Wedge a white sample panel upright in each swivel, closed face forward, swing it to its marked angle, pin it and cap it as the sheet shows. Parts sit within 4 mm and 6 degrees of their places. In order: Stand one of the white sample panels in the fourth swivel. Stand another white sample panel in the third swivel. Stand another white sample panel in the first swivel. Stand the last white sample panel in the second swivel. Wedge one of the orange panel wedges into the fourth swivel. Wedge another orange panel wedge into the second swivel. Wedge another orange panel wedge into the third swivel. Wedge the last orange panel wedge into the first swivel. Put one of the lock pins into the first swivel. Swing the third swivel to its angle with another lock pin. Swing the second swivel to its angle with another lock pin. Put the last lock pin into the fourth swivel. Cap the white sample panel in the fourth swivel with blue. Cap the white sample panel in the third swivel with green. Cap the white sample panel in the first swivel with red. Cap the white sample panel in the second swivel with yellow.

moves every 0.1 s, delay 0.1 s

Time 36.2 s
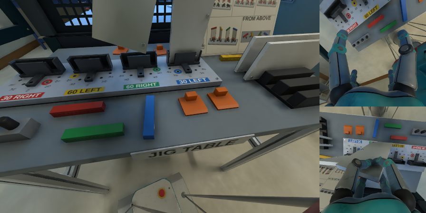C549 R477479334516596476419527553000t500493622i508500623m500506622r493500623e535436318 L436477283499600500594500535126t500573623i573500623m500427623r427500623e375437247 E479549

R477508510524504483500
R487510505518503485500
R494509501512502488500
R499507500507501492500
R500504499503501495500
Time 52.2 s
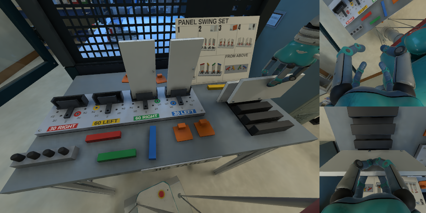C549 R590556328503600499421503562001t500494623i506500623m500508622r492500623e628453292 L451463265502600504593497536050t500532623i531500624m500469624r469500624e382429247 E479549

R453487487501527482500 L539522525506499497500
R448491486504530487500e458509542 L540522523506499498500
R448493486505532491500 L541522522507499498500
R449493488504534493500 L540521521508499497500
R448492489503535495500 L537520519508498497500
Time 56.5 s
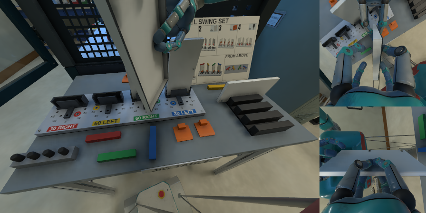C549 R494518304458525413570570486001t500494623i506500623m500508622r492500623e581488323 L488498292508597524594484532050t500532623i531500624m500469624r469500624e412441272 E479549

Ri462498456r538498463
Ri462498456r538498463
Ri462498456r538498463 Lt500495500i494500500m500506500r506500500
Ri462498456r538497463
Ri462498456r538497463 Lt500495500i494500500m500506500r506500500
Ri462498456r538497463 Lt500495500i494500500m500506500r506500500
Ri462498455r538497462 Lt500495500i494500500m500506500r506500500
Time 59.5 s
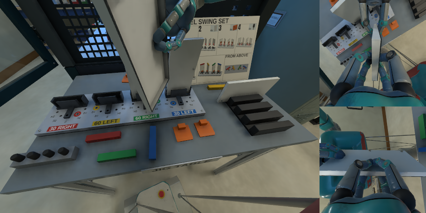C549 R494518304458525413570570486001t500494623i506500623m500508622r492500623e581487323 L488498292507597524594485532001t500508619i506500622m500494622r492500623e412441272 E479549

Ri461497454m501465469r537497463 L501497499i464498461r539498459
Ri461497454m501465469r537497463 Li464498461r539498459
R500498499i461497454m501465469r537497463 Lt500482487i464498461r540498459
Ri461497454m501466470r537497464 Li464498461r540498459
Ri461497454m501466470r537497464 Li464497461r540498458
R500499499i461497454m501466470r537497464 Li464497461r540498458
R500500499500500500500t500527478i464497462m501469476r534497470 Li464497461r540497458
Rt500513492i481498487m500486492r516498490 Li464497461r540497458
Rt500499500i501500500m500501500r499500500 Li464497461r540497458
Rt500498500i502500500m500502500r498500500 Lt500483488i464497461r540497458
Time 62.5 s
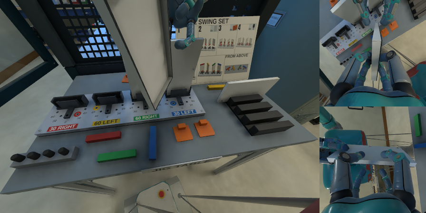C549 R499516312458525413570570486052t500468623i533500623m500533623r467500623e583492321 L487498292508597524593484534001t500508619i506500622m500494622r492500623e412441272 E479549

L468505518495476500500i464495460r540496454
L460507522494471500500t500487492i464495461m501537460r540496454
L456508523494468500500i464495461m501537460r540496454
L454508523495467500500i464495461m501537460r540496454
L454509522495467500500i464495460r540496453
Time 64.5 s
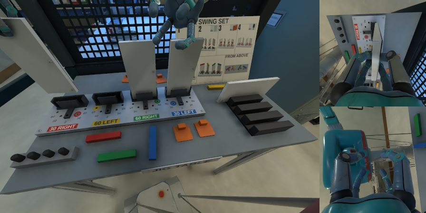C549 R499516312458525413571570486052t500468623i533500623m500533623r467500623e583492321 L404520329501600499420501560001t500509620i506500622m500494622r492500623e383459260 E479549

L501499499t500490494i464493460m501537459r541495451
Li464493460m501537459r541495451
Li464493460m501537459r541495451
Li464493460m501537459r541495451
Li464493460m501537459r541495451
Li464493460m501537459r541495451
Lt500490495i464493461m501537459r541495452
Li464493460m501537459r541495451
L500501498499499499500i464492460m501537459r541495451
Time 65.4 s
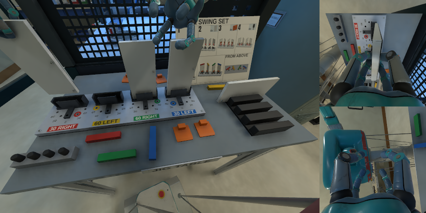C549 R499516312458525413571570486052t500468623i533500623m500533623r467500623e583492321 L404521329501600499420501560001t500509620i506500622m500494622r492500623e384459260 E479549

L500505497498498498500i464492461m501537459r541495452
L500508497498498499500i464492461m501537459r541495452
L500509498498498499500i464492461m501537459r541495452
L500510499i464492461m501537459r541495452
L501510499i464492461m501537459r541495452
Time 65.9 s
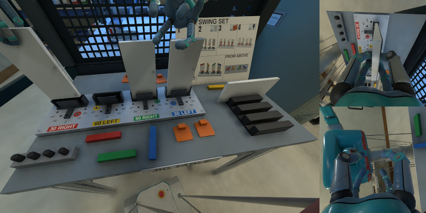C549 R499516312458525413571570486052t500468623i533500623m500533623r467500623e583492321 L403526329503600496418505557001t500509620i506500622m500494622r492500623e384462261 E479549

L501511498i464492461m501537459r541495452
L500512497i464492461m501537459r541495452
L500511497t500491495i464492461m501537459r541495452
L501510498i464492461m501537459r541495452
L501507499i464492461m501537459r541495452
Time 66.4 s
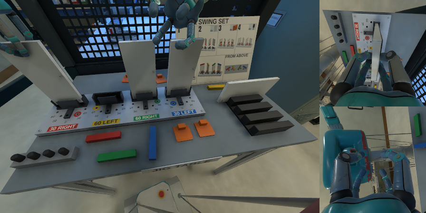C549 R499516312458525413571570486052t500468623i533500623m500533623r467500623e583492321 L404533328503600496418505557001t500509620i506500622m500494622r492500623e384466261 E479549

L500504499i464492461m501537459r541495452
L500502499i464492461m501537459r541495452
Li464492461m501537459r541495452
Li464492461m501537459r541495452
Li464492461m501537459r541495452
Li464492461m501537459r541495452
Li464492461m501537459r541495452
Li464492461m501537459r541495452
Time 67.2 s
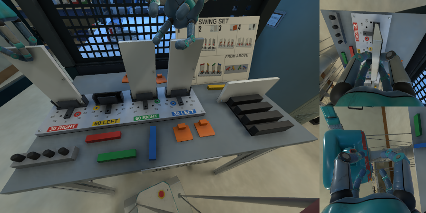C549 R499516312458525413571570486052t500468623i533500623m500533623r467500623e583492321 L403535328503600496418505557001t500509620i506500622m500494622r492500623e384467261 E479549

Li464492461m501537459r541495452
Li464492461m501537459r541495452
Li464492461m501537459r541495452
L500499499i464492461m501537459r541495452
Li464492461m501537459r541495452
Li464492461m501537459r541495452
Li464492461m501537459r541495452
Lt500494497i473495477m501527478r531498473
Lt500499499i495498497m500505497r506499497
Lt500501500i501500500m500499500r499500500
Lt500503500i502500500m500498500r497500500
Lt500504500i502500499m500497499r496500500
Lt500507501i508500500m500492500r492500500
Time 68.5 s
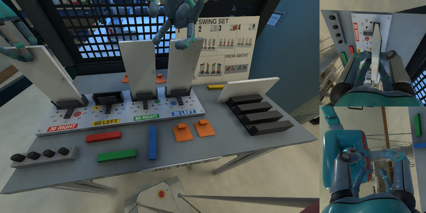C549 R499516312458525413571570486052t500468623i533500623m500533623r467500623e583492321 L403535328503600496418505557007t500512620i509500623m500491623r489500623e384467261 E479549

Lt500518502i520500500m500480500r482500500
Lt500521502i524500500m500477500r479500500
Lt500513501i517500500m500483500r485500500
hold
hold
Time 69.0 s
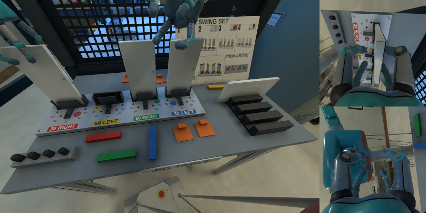C549 R499516312458525413571570486052t500468623i533500623m500533623r467500623e583492321 L403535328503600496418505557048t500532623i529500623m500470623r470500623e384467261 E479549

Lm500499500
R502498500502499500500 L500496500
R508496501505499498500 L500492502
R516492503510499496500 L500485503
R526488506517499493500 L499477503
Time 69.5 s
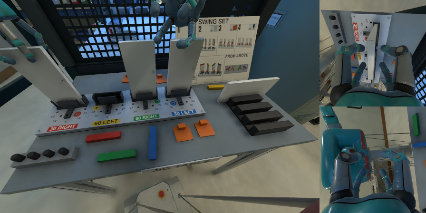C549 R502515312459531414572569490052t500468623i533500623m500533623r467500623e586488321 L403533329503600496418505557052t500532623i533500623m500467623r467500623e385466262 E479549

R535485508523498490500 L499469502
R540483508527498489500 L500463501
R542482508529499488500 L500456500
R542482508529500487500 L500450499499500500500
R541483508529500487500 L500447499
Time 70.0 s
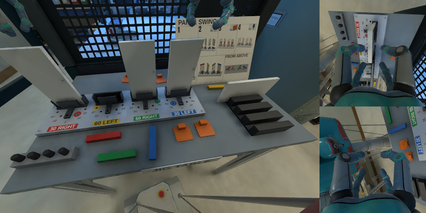C549 R519509317470569434583553518052t500468623i533500623m500533623r467500623e599471318 L403517330503600496418505557052t500532623i533500623m500467623r467500623e386458262 E479549

R540484508529501487500 L501449499
R539484507528501487500 L501456498
R537485506526502487500 L501467498501500500500
R531487505523502489500 L501478498
R522490503517501492500 L500487499
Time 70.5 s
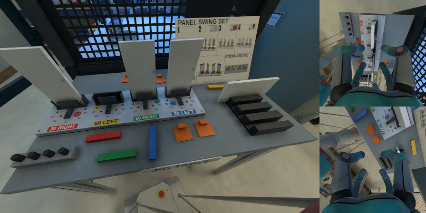C549 R543501323492598484593513535052t500468623i533500623m500533623r467500623e615452306 L403492330503600496418505557052t500532623i533500623m500467623r467500623e388446261 E479549

R515493502511501495500 L500493499
R509495501507500497500
R505497500503500498500
R501498499501500499500
hold
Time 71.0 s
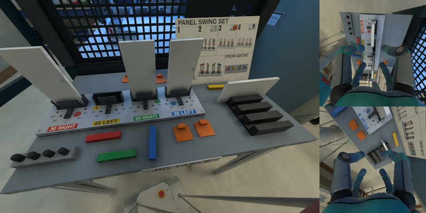C549 R549499324500600500594501535052t500468623i533500623m500533623r467500623e618450303 L403490330503600496418505557052t500532623i533500623m500467623r467500623e388445261 E479549

hold
hold
R501500499
R501506499e500511501 L500505499e501506500
R500514499e500524502 L500514499e500516500
R500521499e500532503 L500521500e499525501
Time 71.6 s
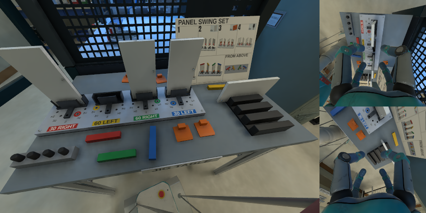C549 R549499324500600500594500535052t500468623i533500623m500533623r467500623e618452303 L403490330503600496418505557052t500532623i533500623m500467623r467500623e389446261 E479548

R500525500e500531503 L500525500e498526501
R500524499e500529502 L501524499e498525500
R500521499e500528502 L501521498e498524500
R501518499e500527502 L500518499e499523501
R500513499e499524502 L500513499e500519501
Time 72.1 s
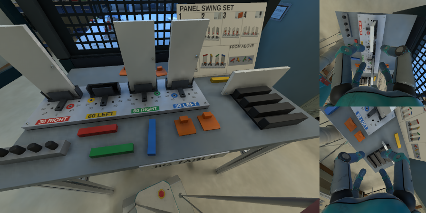C549 R549500324500600500594501535052t500468623i533500623m500533623r467500623e618457304 L403491330503600496418505557052t500532623i533500623m500467623r467500623e388448262 E479549

Re499516502 Le500511500
hold
R501498499
hold
hold
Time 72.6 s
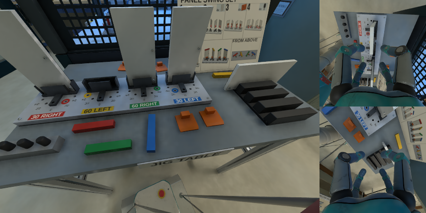C549 R549498324499600500594501535052t500468623i533500623m500533623r467500623e618456305 L403489330503600496418505557052t500532623i533500623m500467623r467500623e388447262 E479549

R503503501500496500500t500503500i497500500m500497500r503500500
R508506503500490500500t500507498i489500497m500489497r511500497
R514511506499482499500t500502500i498500500m500497500r503500500
R518515508498475499500t500509498i487500496m500487496r513500496
R521519510498470500500t500498501i503500501m500503501r497500501
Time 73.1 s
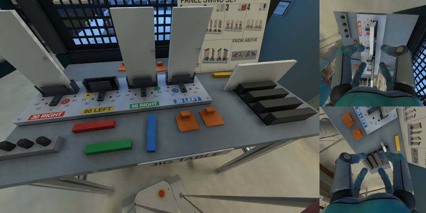C549 R552502326500600499588500548041t500472622i526500622m500527622r473500622e620457303 L403490330503600496418505557052t500532623i533500623m500467623r467500623e388447262 E479549

R524520510499467500500
R525520510499466500500
R524520510499466501500
R524520510499467501500
R524520509499467501500
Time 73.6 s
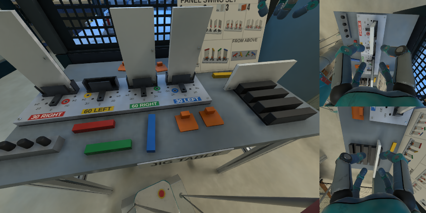C549 R566514332502600497539502592045t500470623i529500623m500529623r471500623e627458295 L403490330503600496418505557052t500532623i533500623m500467623r467500623e388447262 E479549

R525519509499466501500
R525519509500466500500
R524519509500466501500
R524519508500466501500
R524519508501466501500
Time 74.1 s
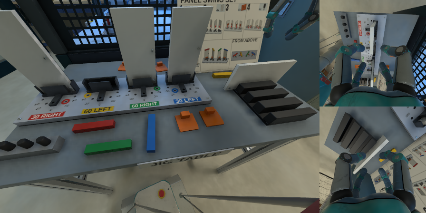C549 R579525338502600497478503597046t500470623i529500623m500529623r471500623e630458290 L403490330503600496418505557052t500532623i533500623m500467623r467500623e388447262 E479549

R522519507501466501500
R519518506501468501500
R516516504501471501500
R510512502501477501500
R504508501501484501500
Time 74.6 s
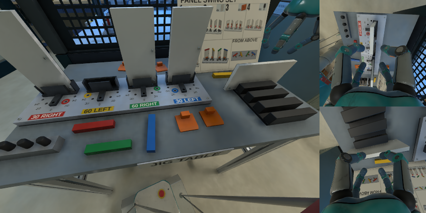C549 R589536341501600500428501570046t500470623i529500623m500529623r471500623e632459287 L403490330503600496418505557052t500532623i533500623m500467623r467500623e388447262 E479549

R501504500501490501500
R501502499500495501500
hold
R500499499500499500500
hold
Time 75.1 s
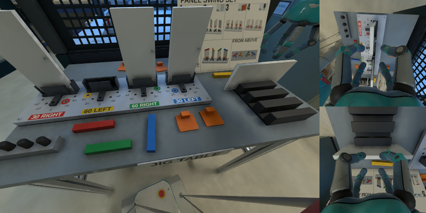C549 R590538341500600500420500559046t500470623i529500623m500529623r471500623e632459287 L403490330503600496418505557052t500532623i533500623m500467623r467500623e388447262 E479549

hold
hold
R500505499
R500513498
R501519498
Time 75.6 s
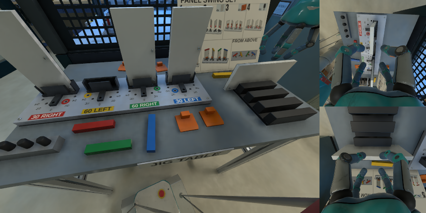C549 R590541341500600500419500559046t500470623i529500623m500529623r471500623e632461288 L403490330503600496418505557052t500532623i533500623m500467623r467500623e388447262 E479549

R500521499
R500520499
R501517498
R501511497
R501506497e500500500
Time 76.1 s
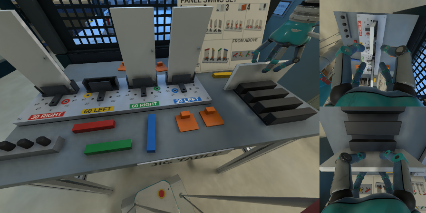C549 R590551340500600500419500559046t500470623i529500623m500529623r471500623e631466289 L403490330503600496418505557052t500532623i533500623m500467623r467500623e388447262 E479549

Re500498500
hold
R500498499
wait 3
Rt500504500i496500500m500496500r504500500 Lt500498500i497500500m500504500r504500500
Lt500493498i489500497m500512497r512500497
